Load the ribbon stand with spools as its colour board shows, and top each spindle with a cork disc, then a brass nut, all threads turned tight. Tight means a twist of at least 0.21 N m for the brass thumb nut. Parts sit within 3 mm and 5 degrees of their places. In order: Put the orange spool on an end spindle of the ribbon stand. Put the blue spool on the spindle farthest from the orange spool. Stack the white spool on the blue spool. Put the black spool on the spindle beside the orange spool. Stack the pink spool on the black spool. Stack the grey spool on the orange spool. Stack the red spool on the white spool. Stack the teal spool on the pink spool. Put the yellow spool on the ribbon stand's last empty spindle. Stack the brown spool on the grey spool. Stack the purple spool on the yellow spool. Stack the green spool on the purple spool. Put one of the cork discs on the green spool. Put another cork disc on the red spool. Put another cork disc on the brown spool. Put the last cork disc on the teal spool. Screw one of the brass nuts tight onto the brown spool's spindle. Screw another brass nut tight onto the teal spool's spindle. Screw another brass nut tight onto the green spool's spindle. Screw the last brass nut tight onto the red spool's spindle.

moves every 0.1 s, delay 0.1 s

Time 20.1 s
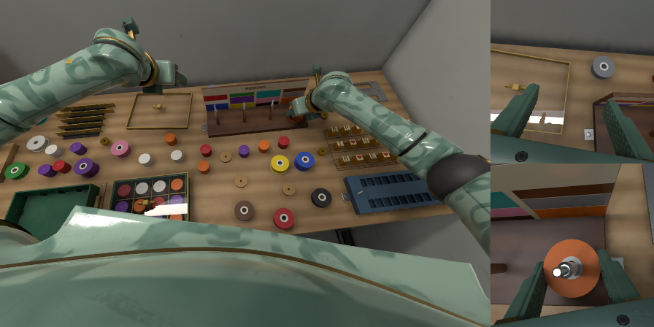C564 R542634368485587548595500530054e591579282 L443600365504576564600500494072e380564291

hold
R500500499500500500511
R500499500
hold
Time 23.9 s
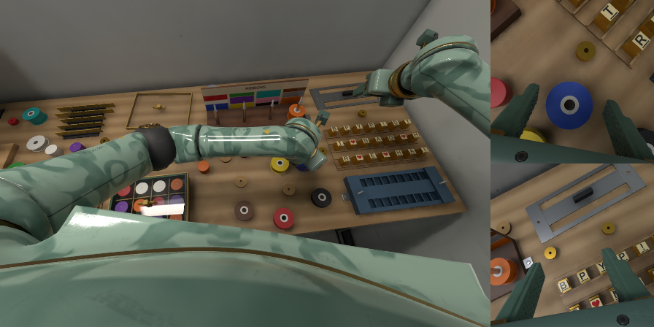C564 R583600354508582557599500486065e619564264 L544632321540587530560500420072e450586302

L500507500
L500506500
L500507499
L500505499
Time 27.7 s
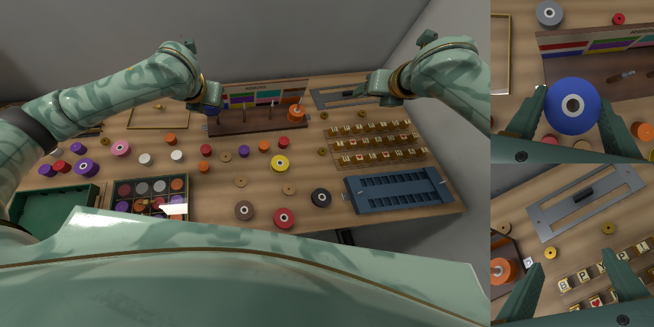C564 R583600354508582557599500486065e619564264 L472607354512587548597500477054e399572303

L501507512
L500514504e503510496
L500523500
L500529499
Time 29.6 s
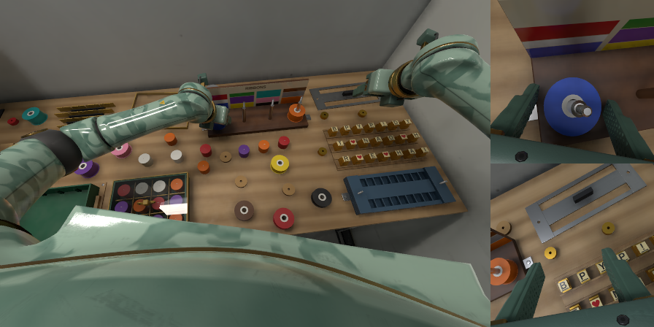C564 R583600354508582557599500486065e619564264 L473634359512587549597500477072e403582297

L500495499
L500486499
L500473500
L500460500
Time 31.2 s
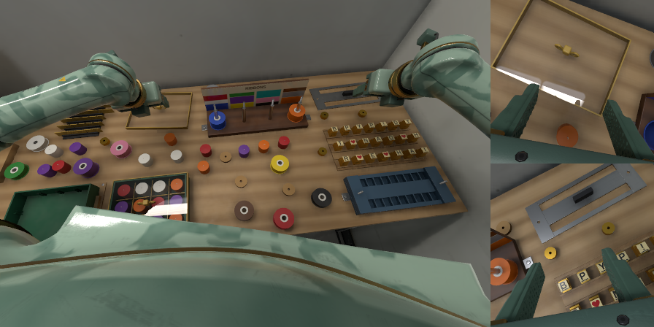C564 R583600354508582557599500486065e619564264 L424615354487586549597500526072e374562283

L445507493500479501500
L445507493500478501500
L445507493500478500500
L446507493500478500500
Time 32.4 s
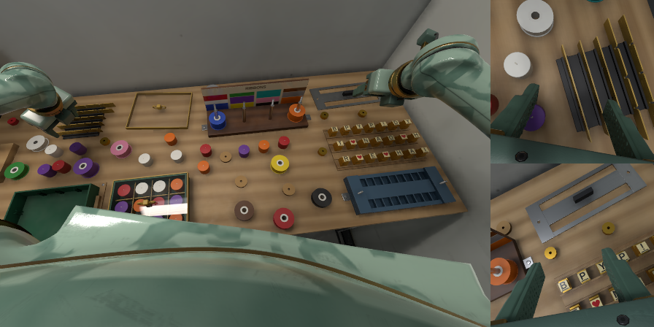C564 R583600354508582557599500486065e619564264 L349624344453587516531499595072e364549270

L449507493500485500500
L450506493500487500500
L458505495500491500500
L469503496500494501500
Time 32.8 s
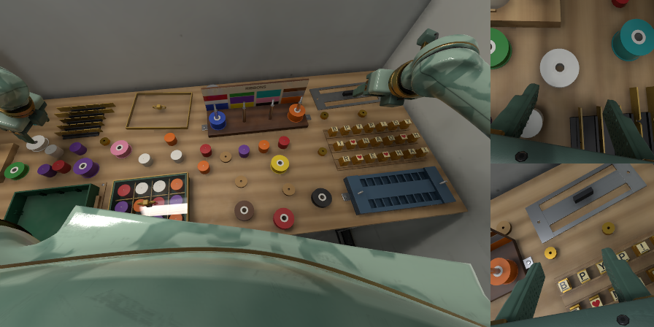C564 R583600354508582557599500486065e619564264 L327628341451587505510500600072e366553273

L482502498500497501500
hold
L499500500
hold
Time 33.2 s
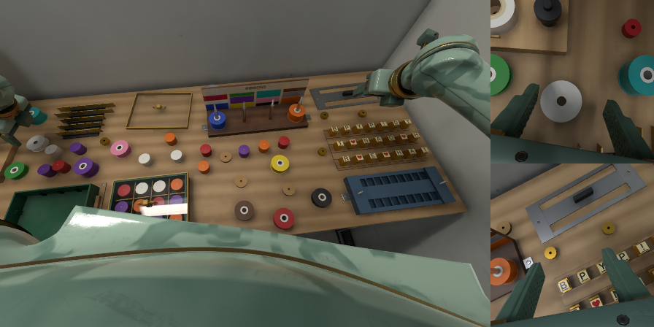C564 R583600354508582557599500486065e619564264 L320629340450587503506500600072e367555274

L500499500500500500500
L501499500
hold
L500502497
L498507493
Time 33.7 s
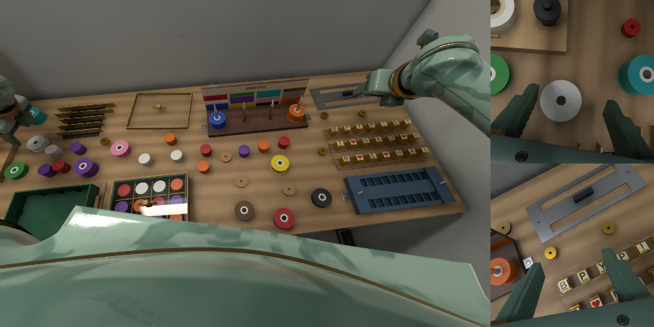C564 R583600354508582557599500486065e619564264 L320628340450587503506500600072e366554274

L498513492
L499518495
L500518499
R500500500 L500514500
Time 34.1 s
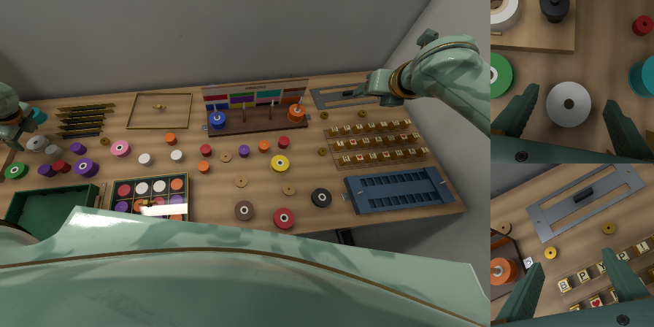C564 R583600354508582557599500486065e619564264 L320634338450587503506500600072e367556273

L501511500
L500509500
L500507500
L500503500
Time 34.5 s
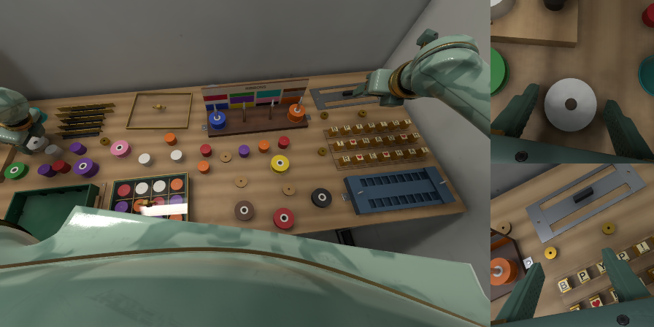C564 R583600354508582557599500486065e619564264 L320640338450587503506500600072e369560275

hold
hold
L500499499500500500477
hold
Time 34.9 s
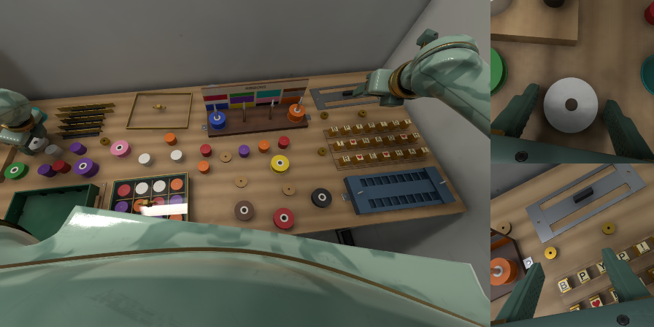C564 R583600354508582557599500486065e619564264 L320640338450587503506500600072e369560275

hold
hold
L500495500
L500485500500500500492
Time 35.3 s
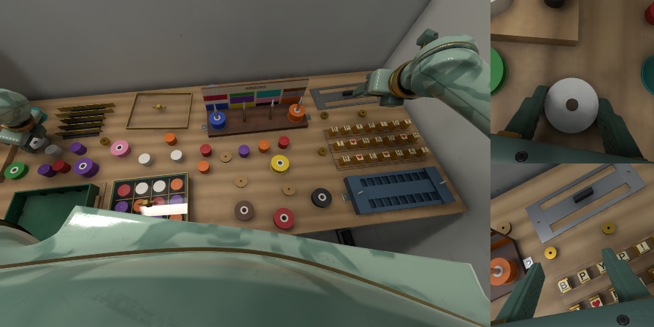C564 R583600354508582557599500486065e619564264 L320640338450587503506500600055e369560275

L502472500
L504459499
L514457500500502500500
L531464501500506500500
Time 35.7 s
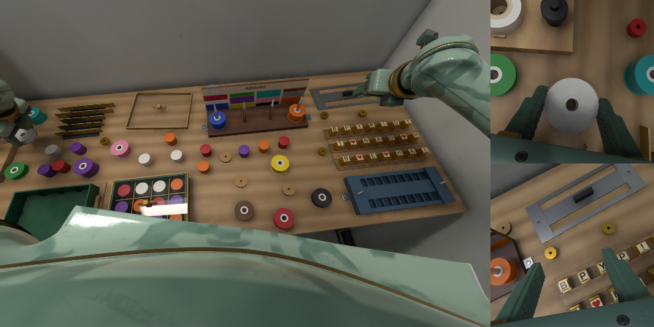C564 R583600354508582557599500486065e619564264 L321626338450586503506500600055e365553272

L544476502500510500500
L551487503499513499500
L554494504499516499500
L555497504500518500500
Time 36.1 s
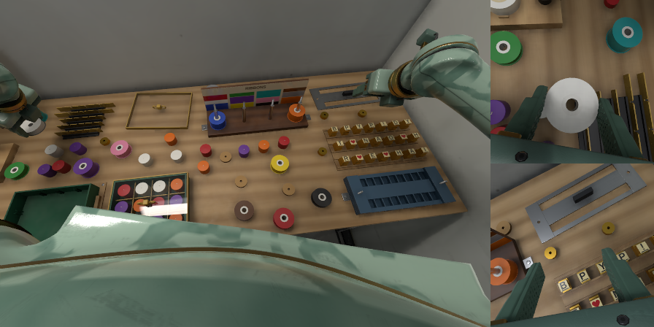C564 R583600354508582557599500486065e619564264 L343617340451586513526500597055e361543266

L556497504500519500500
L556496504500520499500
L556496504500521499500
L556496504500521500500
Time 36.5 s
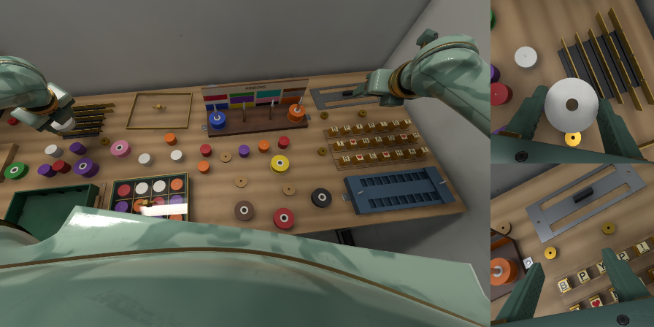C564 R583600354508582557599500486065e619564264 L368616341457586527553500585055e361543266

L556496505500522500500
L556495505500523499500
L556496504500523499500
L557496504500524500500
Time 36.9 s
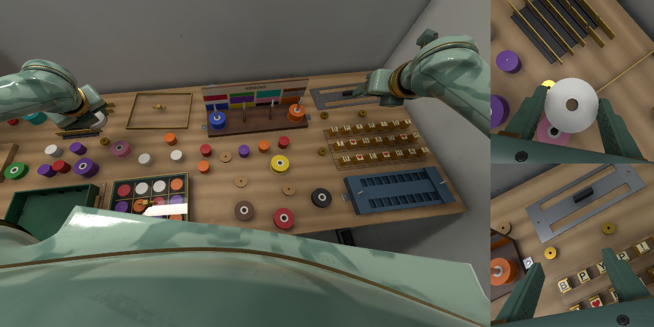C564 R583600354508582557599500486065e619564264 L392614344469587539578500562055e363549269

L557496504500523500500
L556495503500523500500
L556496503500523500500e513518517
L557495503500522499500
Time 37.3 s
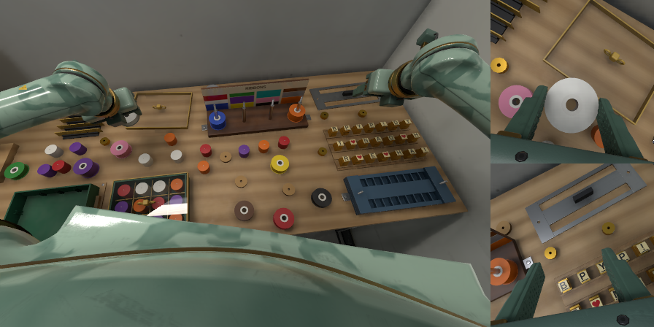C564 R583600354508582557599500486065e619564264 L417612345484587547595501532055e368558276

L557495502500521499500
L557496502500520500500
L556496502501519500500
L556496502500518499500
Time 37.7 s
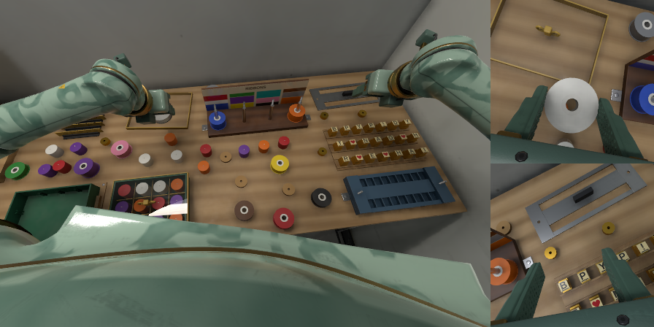C564 R583600354508582557599500486065e619564264 L439611346497587550600501505055e375565283

L555495502500516499500
L554495501500514500500
L547495501500511500500
L534497500500507500500
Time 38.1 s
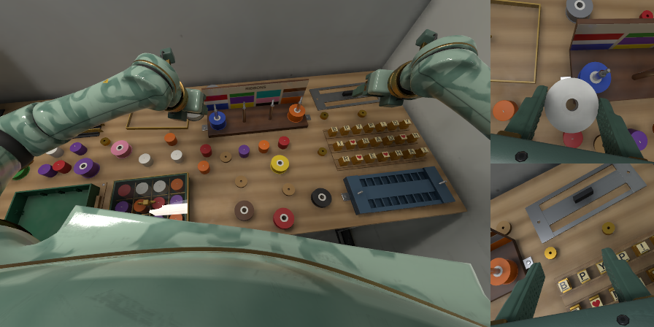C564 R583600354508582557599500486065e619564264 L464609347509587549598501481055e392573297

L520498500500504499500
L508499500
hold
hold
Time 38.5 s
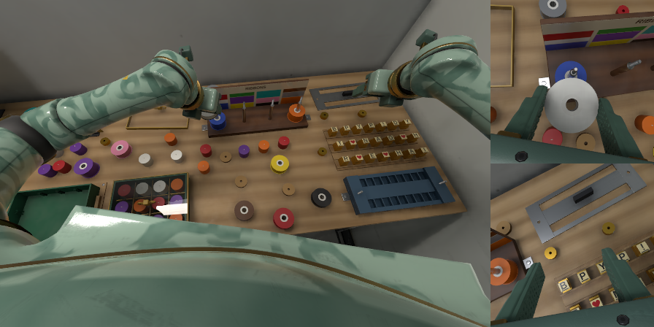C564 R583600354508582557599500486065e619564264 L470609348512587548597500477055e396574299

L499499499
L501500506
L504502519
L506503526
L506503525501500500500
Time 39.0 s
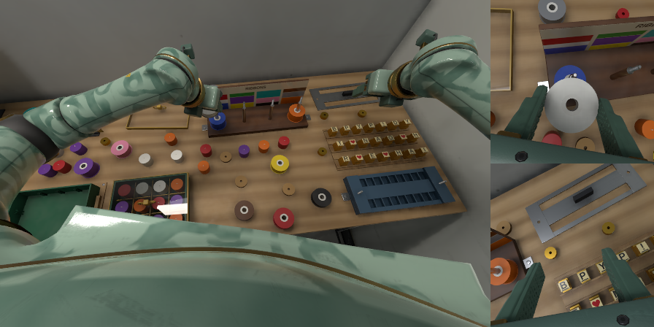C564 R583600354508582557599500486065e619564264 L471609351511587548597500477055e398575300

L504505517
L501511507
L500518501
L500525499
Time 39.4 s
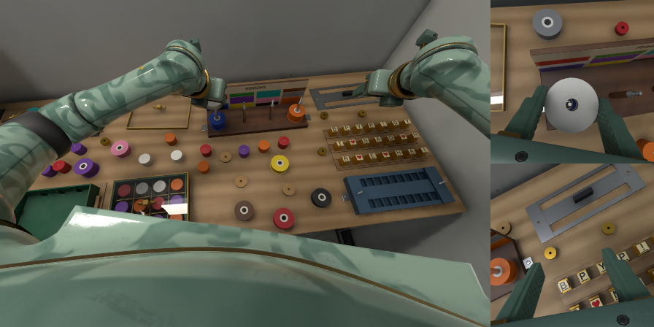C564 R583600354508582557599500486065e619564264 L472612359511587549597500477055e402575302

L500529499
L499530500
L499524500
L500515499
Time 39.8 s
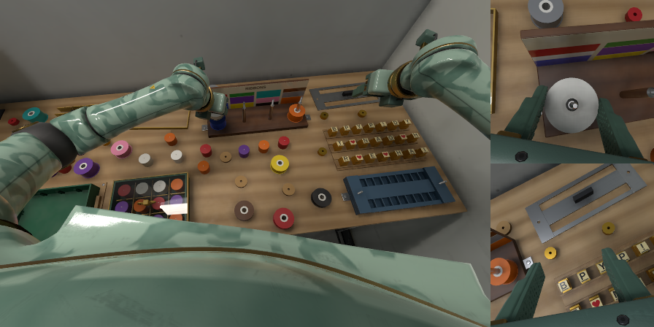C564 R583600354508582557599500486065e619564264 L472626359511587549597500477055e402581298

L500508499
hold
hold
L500500500500500500517
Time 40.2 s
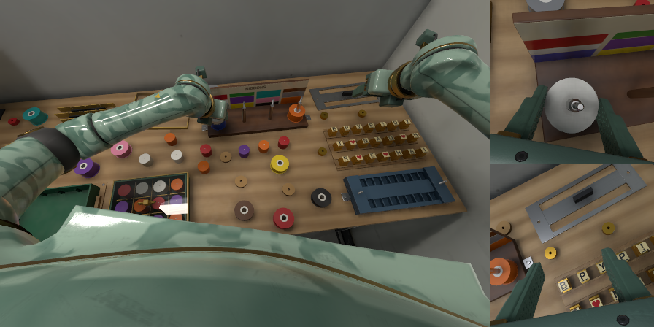C564 R583600354508582557599500486065e619564264 L472629359511586549597500477055e403581298

hold
L500499500
hold
L500497499
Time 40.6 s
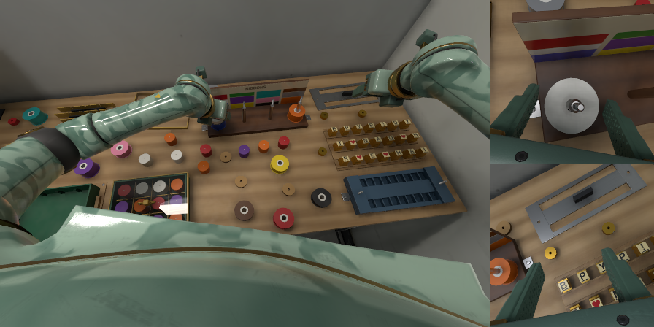C564 R583600354508582557599500486065e619564264 L472629359511586549597500477072e403581297

L500491499
L500481500
L501468499
L505458495500501500500
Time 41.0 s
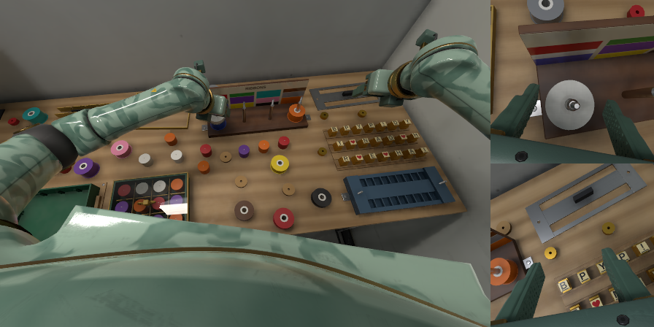C564 R583600354508582557599500486065e619564264 L473621358512586549597500477072e402579299

L517464485500505500500e507493510
L530476476499509500500e514500509
L538490470499513500500
L540501467500516501500
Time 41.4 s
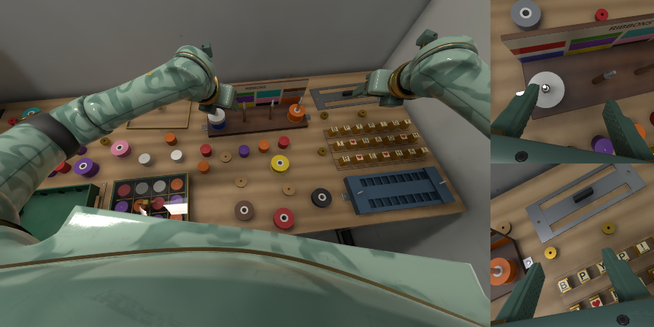C564 R583600354508582557599500486065e619564264 L482609351516586548595500468072e405577303

L542507465500518500500
L542507465500519500500
L542507465500521500500
L542506466500522500500
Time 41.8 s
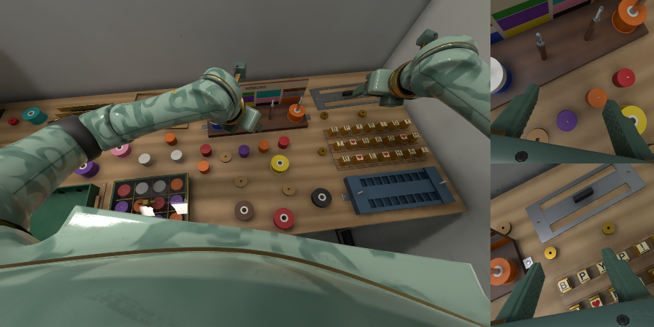C564 R583600354508582557599500486065e619564264 L502613335530587540580501440072e416581304

L541506465500522500500e524509499
L541506465500522499500e526509498
L541507465499522499500e527507499
L541507465499522500500e529505500
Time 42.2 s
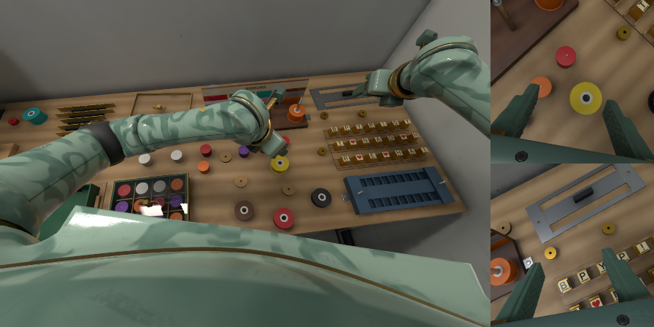C564 R583600354508582557599500486065e619564264 L521616319541587528556500417072e428585304

L540506465500521500500
L540505464500520499500
L540506465500518499500
L539507466500516500500
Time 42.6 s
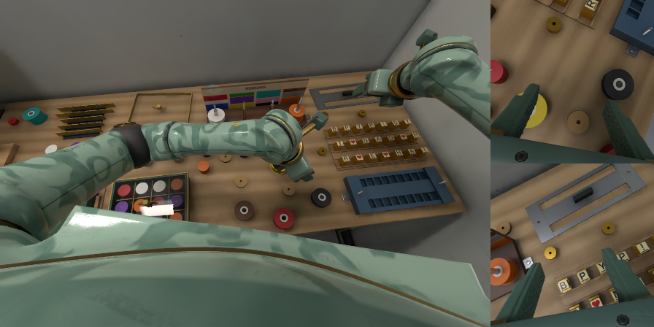C564 R583600354508582557599500486065e619564264 L536618306547587516531500405072e438586304

L537512468500514500500e533505489
L532517472500511499500e528508486
L520519481499506499500e517508488
L509518492
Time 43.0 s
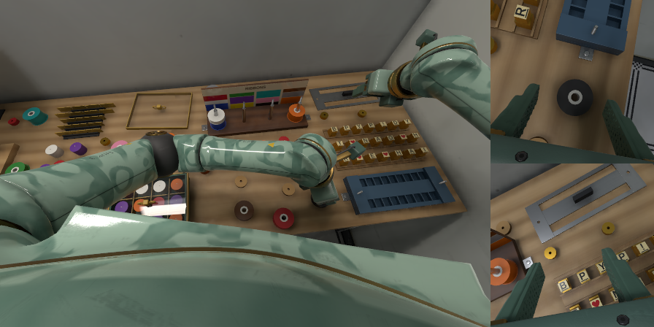C564 R583600354508582557599500486065e619564264 L552625292550587506512500401072e454588299

L502511498500500500500
hold
hold
hold
hold
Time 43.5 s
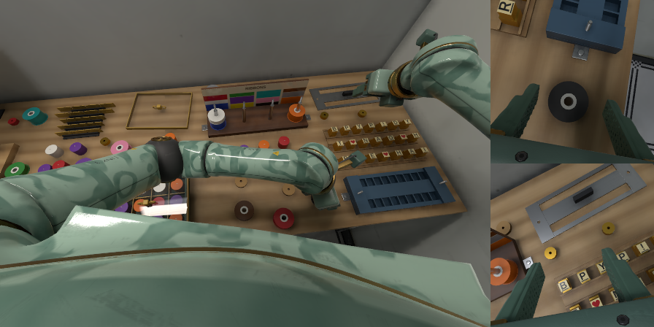C564 R583600354508582557599500486065e619564264 L553628292550587506512500401072e454589298

L501508500
L503516500
L502520500
L500520500
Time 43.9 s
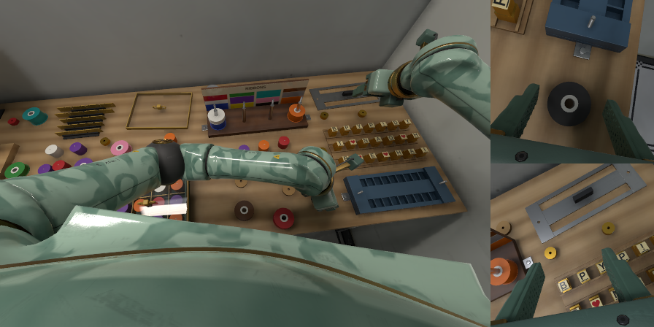C564 R583600354508582557599500486065e619564264 L554633292549587506512500401072e455590297

L499514500
L499508500
L500507499
L500508500
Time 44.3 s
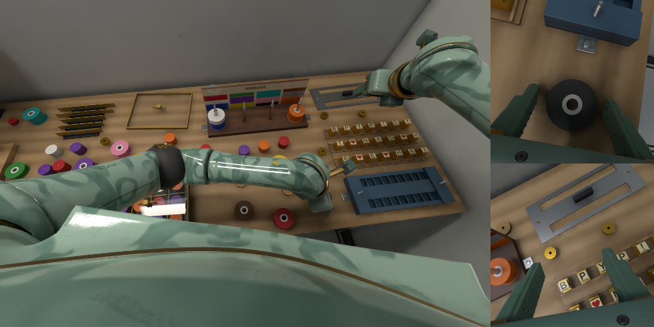C564 R583600354508582557599500486065e619564264 L554639292550587506512500401072e454592295

L500505500
hold
hold
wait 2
L500500500500500500478
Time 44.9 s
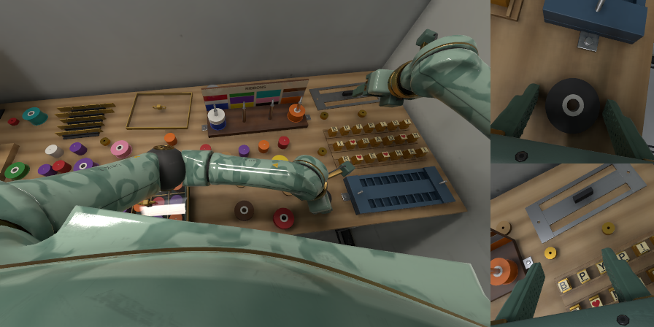C564 R583600354508582557599500486065e619564264 L554641292549587506512500401072e454592294

hold
hold
hold
L499495499
